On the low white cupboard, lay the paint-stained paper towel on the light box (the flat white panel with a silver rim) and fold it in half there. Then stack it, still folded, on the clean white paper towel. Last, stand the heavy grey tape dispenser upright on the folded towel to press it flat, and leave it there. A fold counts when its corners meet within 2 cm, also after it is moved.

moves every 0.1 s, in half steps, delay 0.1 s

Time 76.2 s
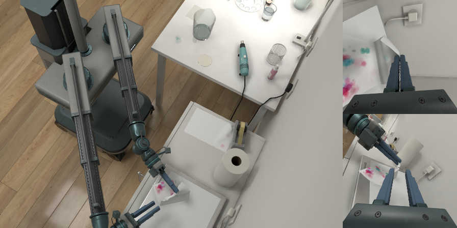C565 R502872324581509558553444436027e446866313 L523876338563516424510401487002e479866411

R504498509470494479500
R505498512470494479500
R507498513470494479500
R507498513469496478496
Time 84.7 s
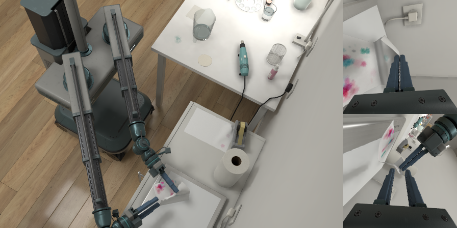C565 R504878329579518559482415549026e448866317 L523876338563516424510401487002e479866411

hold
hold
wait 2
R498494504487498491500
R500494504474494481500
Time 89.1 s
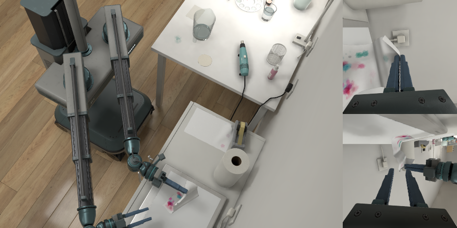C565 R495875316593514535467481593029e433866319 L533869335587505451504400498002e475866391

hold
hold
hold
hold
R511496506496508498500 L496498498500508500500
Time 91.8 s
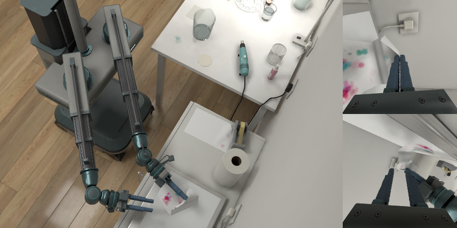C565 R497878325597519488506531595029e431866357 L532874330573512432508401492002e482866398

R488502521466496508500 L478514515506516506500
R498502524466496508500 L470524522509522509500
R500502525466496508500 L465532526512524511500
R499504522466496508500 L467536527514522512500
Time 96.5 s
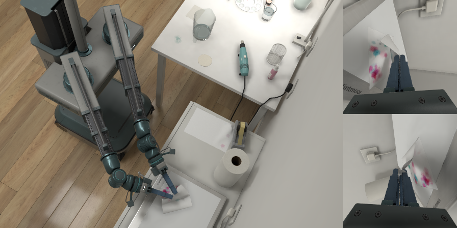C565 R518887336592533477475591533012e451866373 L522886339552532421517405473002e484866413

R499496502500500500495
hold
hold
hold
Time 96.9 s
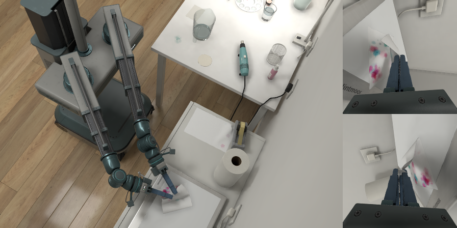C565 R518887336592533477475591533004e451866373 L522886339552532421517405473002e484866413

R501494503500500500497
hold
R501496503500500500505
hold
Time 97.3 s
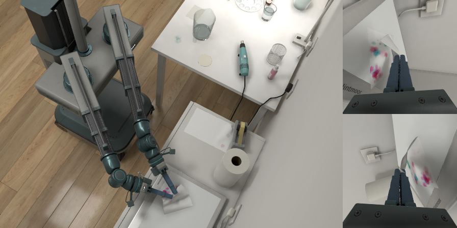C565 R518887336592533477476591533002e451866373 L522886339552532421518405473002e484866413

hold
hold
hold
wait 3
R495496497
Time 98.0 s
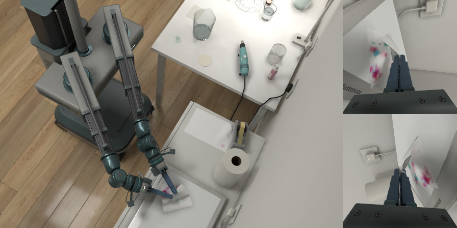C565 R519887336592533477476591533004e451866373 L522886339552532421517405473002e484866413

R491498491
R489498487
R490498485499500502500
R489498487
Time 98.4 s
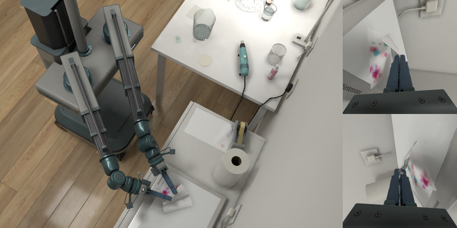C565 R517887333592533477475591533004e450866371 L522886338552532421517405473002e484866413

R491498488
R491498488
R491498491
R494496494
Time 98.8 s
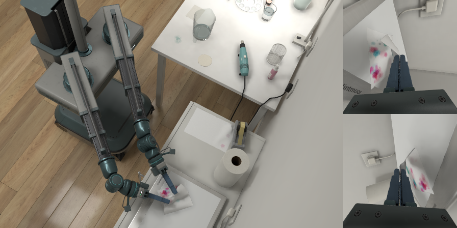C565 R515887330591534477475591533004e449866368 L522886339552532421517405473002e484866413

hold
R499496502
hold
hold
hold
R499496502500500500495
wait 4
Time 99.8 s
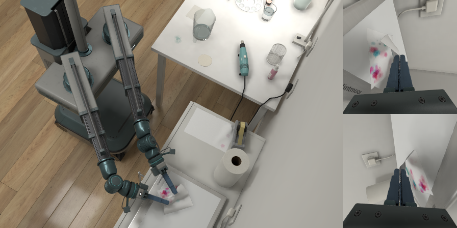C565 R515887330591534477475591533002e448866367 L522886339552532421517405473002e484866413

hold
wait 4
R496496503500500500510
R494496503500500500512
R482496504
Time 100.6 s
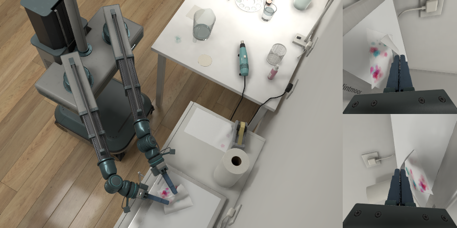C565 R514887330591534477475591533002e448866367 L522886339552532421517405473002e484866413

R470496504500500500514
R459496505
R454494504
R451492505498500499500
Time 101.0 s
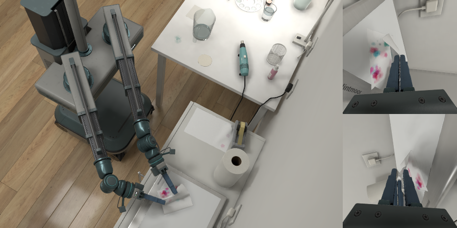C565 R509887330591534478475591533016e444866368 L522886339552532421517405473002e484866413

R455490507499500497500
R472492505
R489494503
hold
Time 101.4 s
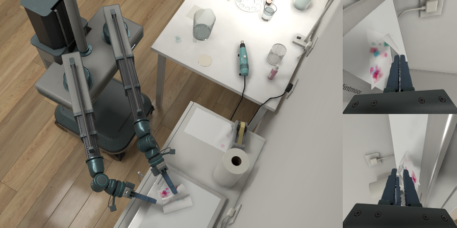C565 R500887331592533477476591533016e436866369 L522886339552532421517405473002e484866413

hold
hold
R501496519499512502514
R504498534499524502500
R510498544499532502500
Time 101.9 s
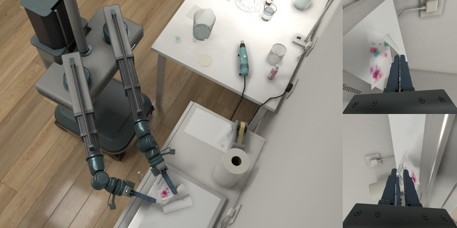C565 R501887334590533470478591535016e437866377 L522886338552532421517405473002e484866413

R514498537500532500500
R511498526500520500500
hold
hold
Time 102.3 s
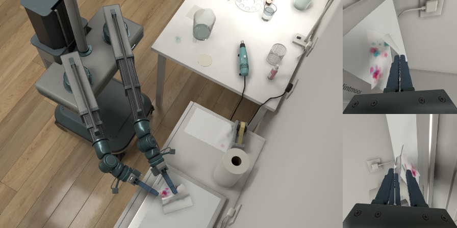C565 R503887339584533457483591538030e441866389 L522886338552532421517405473002e484866413

hold
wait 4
R500494504
hold
R500496504
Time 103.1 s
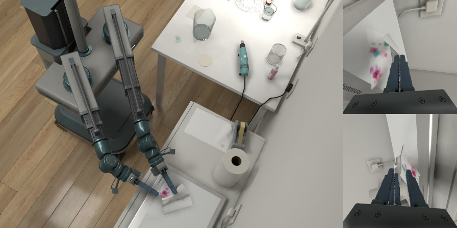C565 R503887339584533457483591538030e441866389 L522886339552532421517405473002e484866413

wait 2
R496498495500488500503
R491498488500478500504
R487500482501472503500
R490500485501470503506
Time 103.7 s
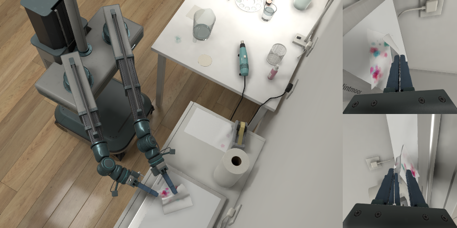C565 R502887337588534466479591536030e438866381 L522886338552532421517405473002e484866413

R490500485501470503500
R493500484499472502500
R501500482499472502500
R508500482501470503500
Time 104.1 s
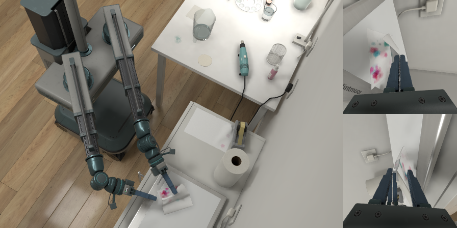C565 R500888333592535485471591531036e436866365 L522886339552532421517405473002e484866413

R512500479501470503500
R515500481499474502500
R534498489499482502500
R551496498
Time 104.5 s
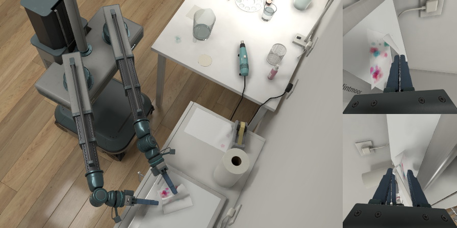C565 R502889329593536502464590525036e438866353 L522886338552532421517405473002e484866413

R554496505
R543494505500502500490
R528492507501502498500
R514490503
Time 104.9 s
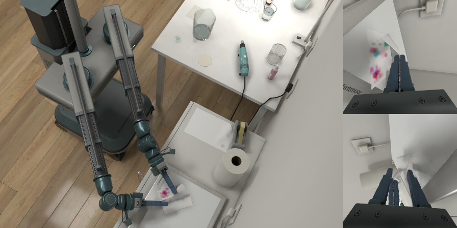C565 R513889329593536505464590524036e448866350 L522886339552532421517405473002e484866413

R505492503499500497500
hold
R500494504
hold
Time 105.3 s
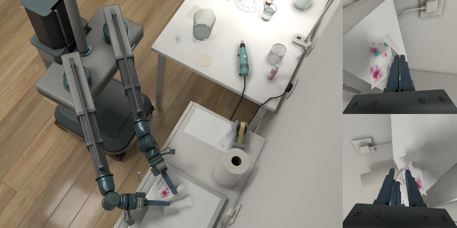C565 R514888329593535505465590524026e448866351 L522886338552532421517405473002e484866413

hold
hold
hold
R499496497500500500494
R500498496500500500481
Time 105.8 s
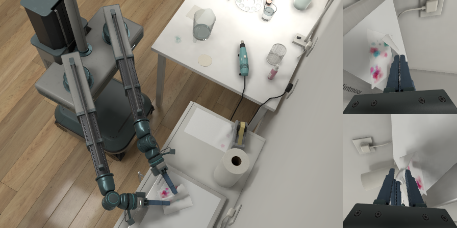C565 R515888329593535505465590524026e448866350 L522886339552532421517405473002e484866413

hold
R499496502
hold
hold
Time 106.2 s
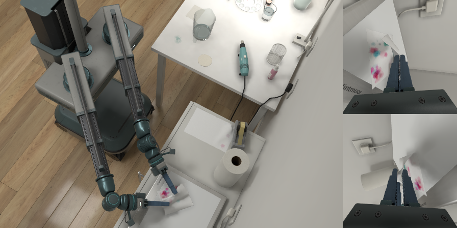C565 R515888329593535505465590524004e448866350 L522886339552532421517405473002e484866413

hold
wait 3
R498494508
R498494512
R497494514
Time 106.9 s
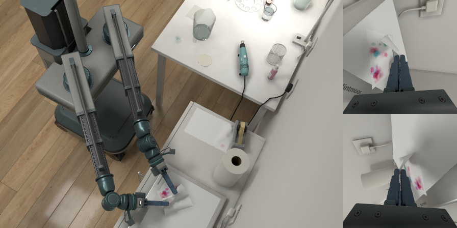C565 R514888330594535505465590524004e448866351 L522886339552532421517405473002e484866413

R498492512
R496492511499500497500
R496492511
R497494510
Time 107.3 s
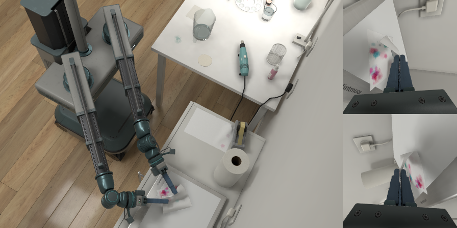C565 R514888331594534505466591524004e447866352 L522886339552532421517405473002e484866413

hold
hold
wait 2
R502498496
R503498490
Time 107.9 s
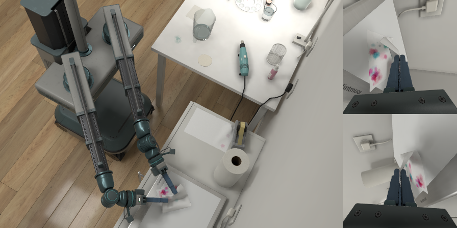C565 R514888332594534505466591524004e447866353 L522886339552532421517405473002e484866413

R502500488501500503500
R502500488
hold
hold
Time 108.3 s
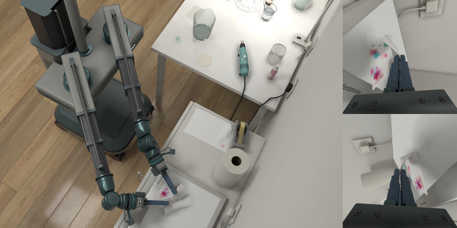C565 R514888329593535505465590525004e448866350 L522886338552532421517405473002e484866413

hold
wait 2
R496502511499500502500 L495502513502500501500
R493508521499500506500 L492508523505500503500
R490512526498500508500 L489514528509500505500
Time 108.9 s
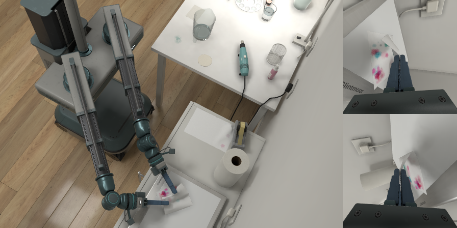C565 R514890331593537505463590524004e448866352 L521887341552533421518406472002e483866415

R490514526500500509500 L489520528511500506500
R492514523500500509500 L490522526510500508500
R493512521500500509500 L492522523510500508500
R493510517499500506500 L494520519511500506500
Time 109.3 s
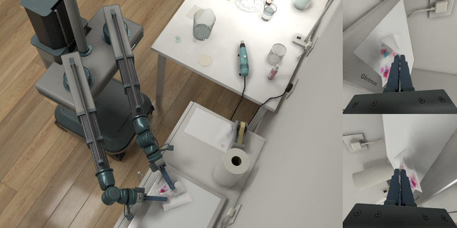C565 R512893335590543504457587524004e448866357 L519892346550541424522409466002e482866418

R495508513499500506500 L494516515509500505500
R498502508 L497508510
R498498504
L499498502
